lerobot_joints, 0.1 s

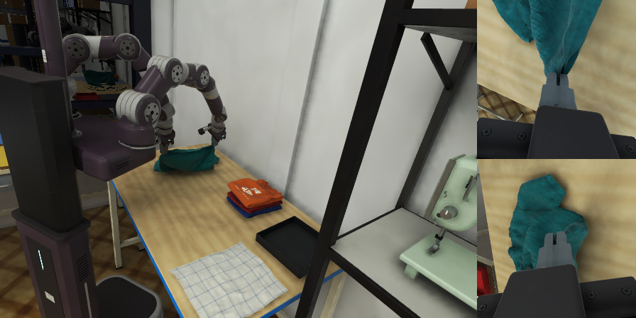R joints 4 48 38 54 51 23 -28, 632 -159 167, 41 28 -86, -26 -87 -41, 3. L joints -46 31 40 88 -44 29 62, 374 -31 172, 24 23 -94, -38 -87 -31, 3. Torso joints 841. Base. Camera -585 -813 711, 84 35 -41, 43 -90 11
{"right_j1.pos": 3.9, "right_j2.pos": 47.7, "right_j3.pos": 38.3, "right_j4.pos": 54.1, "right_j5.pos": 51.4, "right_j6.pos": 23.5, "right_j7.pos": -28.2, "right_grip.pos": 3, "left_j1.pos": -46.5, "left_j2.pos": 30.6, "left_j3.pos": 39.8, "left_j4.pos": 87.9, "left_j5.pos": -43.9, "left_j6.pos": 28.9, "left_j7.pos": 61.8, "left_grip.pos": 3, "t1.pos": 841.3, "forward.pos": 0.0, "left.pos": 0.0, "turn_left.pos": 0.0}

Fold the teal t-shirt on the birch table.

{"right_j1.pos": 5.7, "right_j2.pos": 49.6, "right_j3.pos": 38.1, "right_j4.pos": 54.3, "right_j5.pos": 49.4, "right_j6.pos": 23.6, "right_j7.pos": -27.8, "right_grip.pos": 1, "left_j1.pos": -49.0, "left_j2.pos": 34.6, "left_j3.pos": 39.5, "left_j4.pos": 85.1, "left_j5.pos": -41.8, "left_j6.pos": 28.5, "left_j7.pos": 62.1, "left_grip.pos": 1, "t1.pos": 841.3, "forward.pos": 0.0, "left.pos": 0.2, "turn_left.pos": 0.0}
